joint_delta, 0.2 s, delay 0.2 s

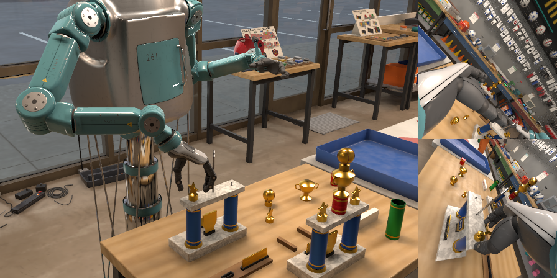R joints 21 50 -43 110 48 -52 3, 407 -210 213, 0 0 -100, 76 65 0, 52, tips 15 13 124, 22 80 126, 4 80 125. L joints -24 20 42 118 111 -66 29, 323 328 429, 24 -97 4, -96 -24 14, 96, tips 15 12 123, 21 -106 124, 4 -106 125. Torso joints 519. Base. Camera 1087 -1081 781, -55 76 -36, 81 59 1

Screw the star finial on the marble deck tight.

R516508489485552513436499t500500500i500500500m500500500 B500500500
